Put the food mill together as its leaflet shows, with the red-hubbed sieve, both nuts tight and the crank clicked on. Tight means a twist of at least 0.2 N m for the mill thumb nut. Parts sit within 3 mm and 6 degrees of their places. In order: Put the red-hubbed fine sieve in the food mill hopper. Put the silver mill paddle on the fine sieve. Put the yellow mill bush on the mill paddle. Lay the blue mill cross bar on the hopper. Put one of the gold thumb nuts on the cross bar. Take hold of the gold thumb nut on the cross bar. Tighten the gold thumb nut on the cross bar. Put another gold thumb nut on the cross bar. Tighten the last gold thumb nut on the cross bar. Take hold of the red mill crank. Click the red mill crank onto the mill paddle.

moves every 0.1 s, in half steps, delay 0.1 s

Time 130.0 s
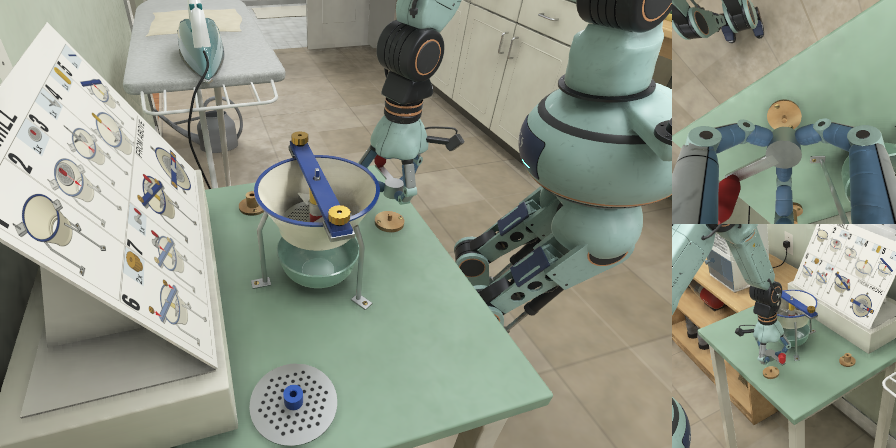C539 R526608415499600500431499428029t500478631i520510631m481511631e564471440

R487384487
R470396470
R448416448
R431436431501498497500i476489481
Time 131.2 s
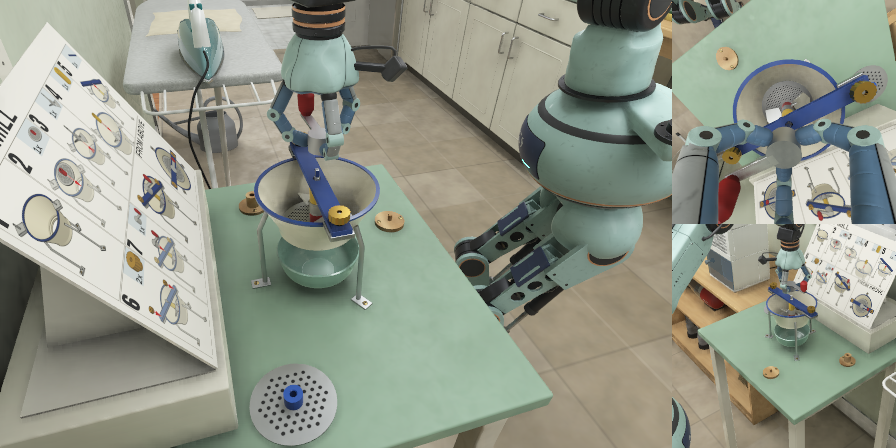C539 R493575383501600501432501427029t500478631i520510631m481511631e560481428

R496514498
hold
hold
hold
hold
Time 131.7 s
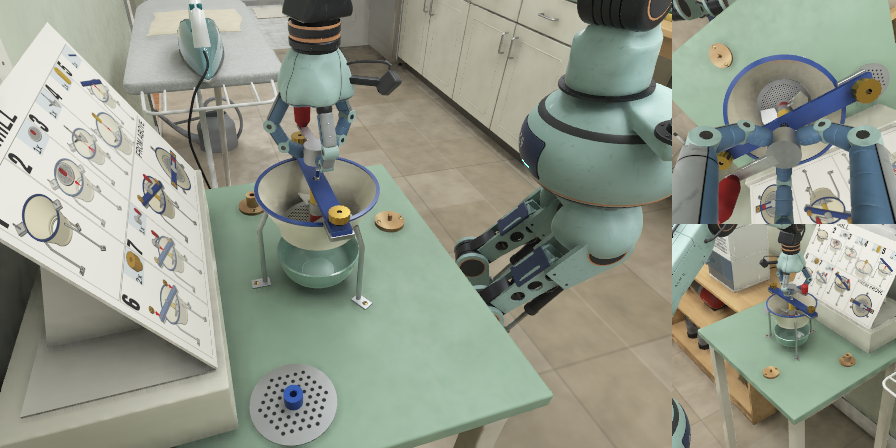C539 R492577382500600500432500427029t500478631i520510631m481511631e559482427

hold
R500500500
Rt500514491i476490480m523488483
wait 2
R500502500
R500504500503502501500
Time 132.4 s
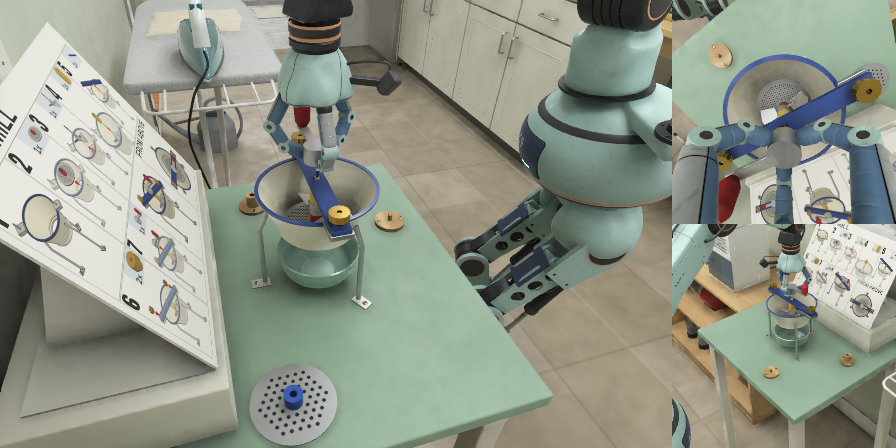C539 R492577382500600500432500427029t500478631i520511631m480511631e559482427

R500506500504504499500
R500508500504504499500
R500508500504504499500
R500508500
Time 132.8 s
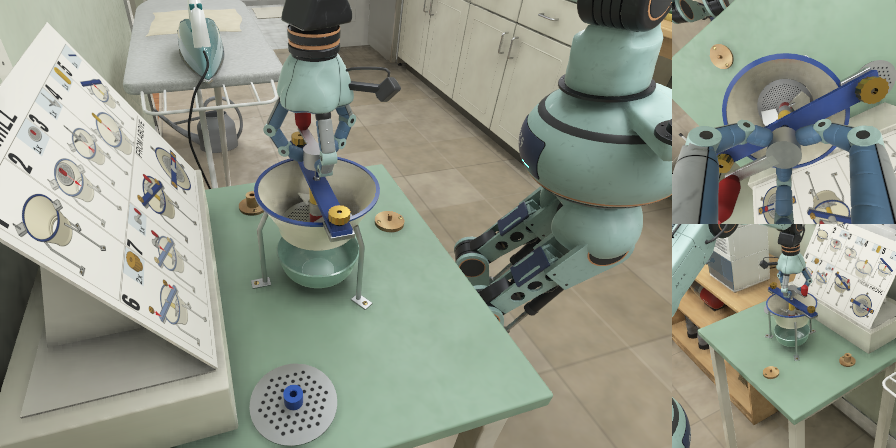C539 R492579382500600503430503429029t500478631i520511631m480511631e559484426

R502508499503502501500
R502508499
R500510500
R500510500
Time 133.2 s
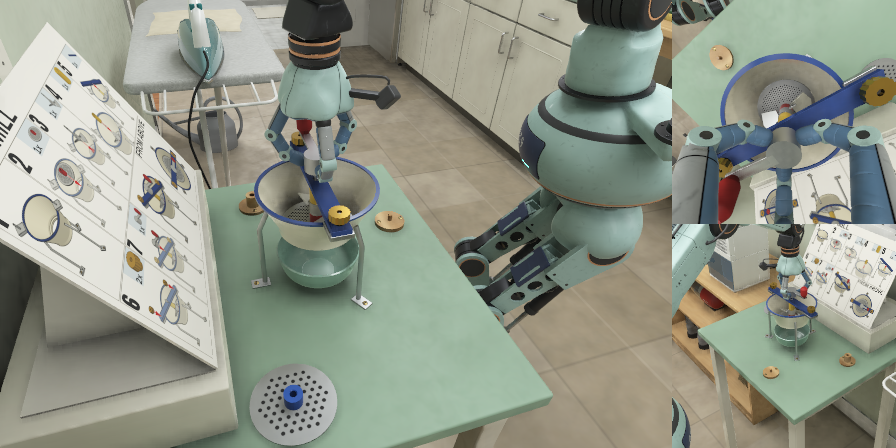C539 R492581382500600504429503429029t500478631i520511631m480511631e558485425

R501510502
R500510500
R500510500
R500510500
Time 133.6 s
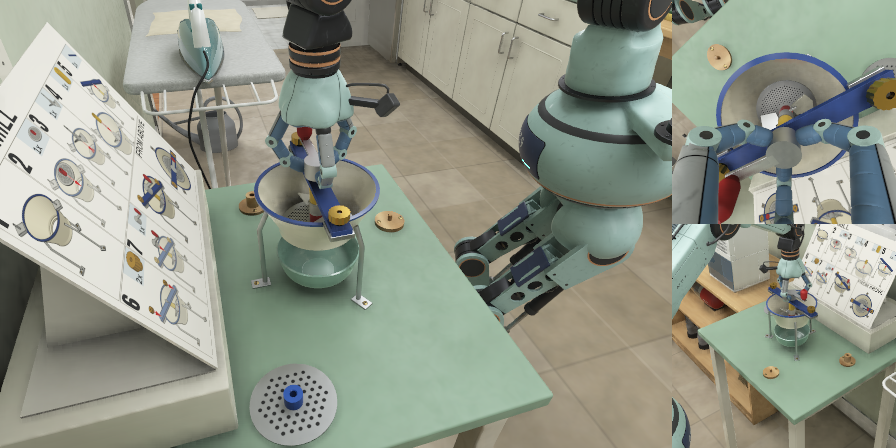C539 R493583382500600504429503429029t500478631i520511631m480511631e558486425

R500508500
R500500500
Rt500514492i475490480
hold
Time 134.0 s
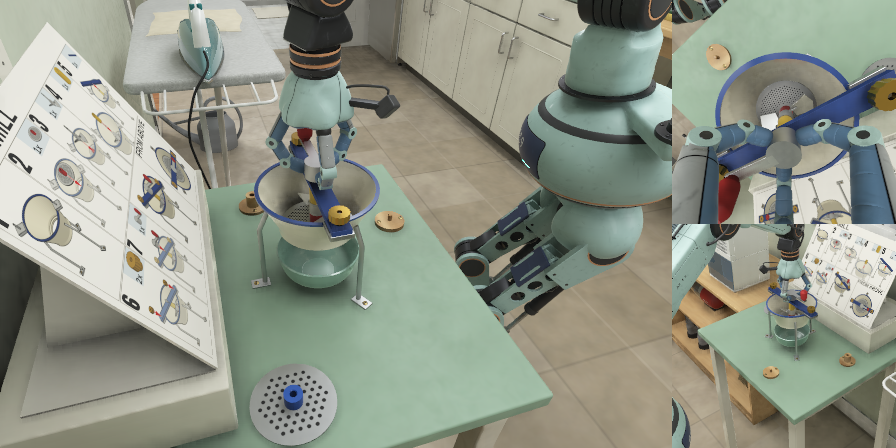C539 R493583382500600504429503429029t500478631i520511631m480511631e558486425

hold
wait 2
R500506500
R500514500
R500518500
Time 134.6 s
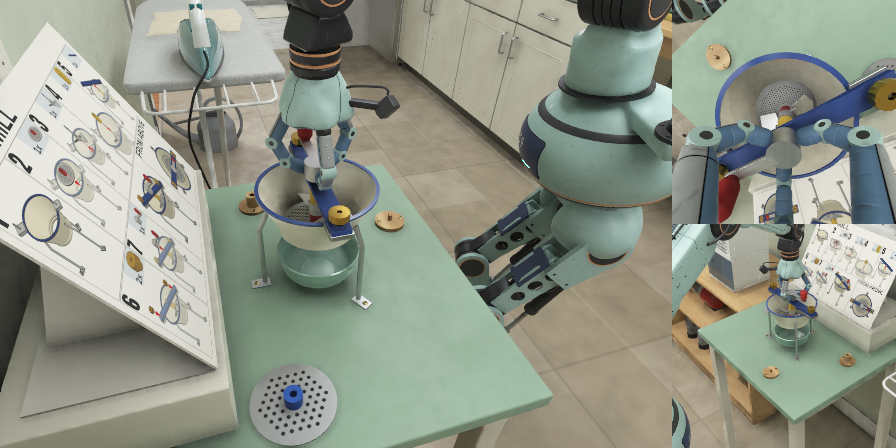C539 R493583382500600504429503429029t500478631i520511631m480511631e558486425

R500524500
R500526500t500515491i478488483m523487483
R500526500
R500526500
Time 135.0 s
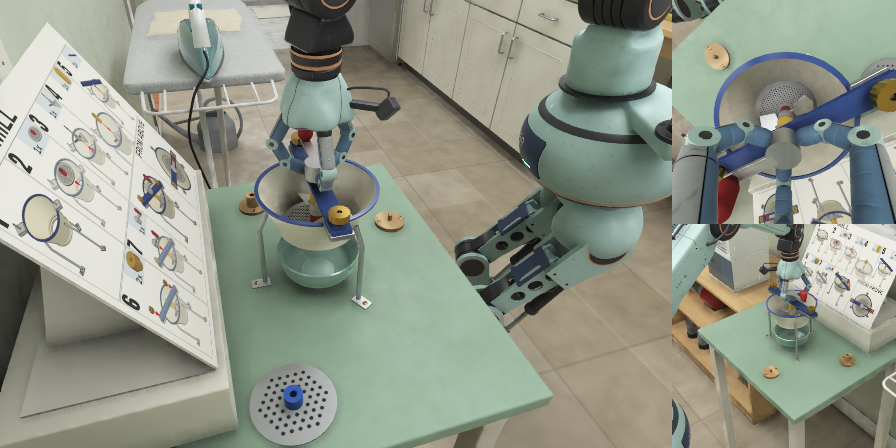C539 R493584382499600504429502429029t500478630i520510630m480511630e558486425

R500524500
R500516500
R500508500
R500502500
R500496500
R500494500
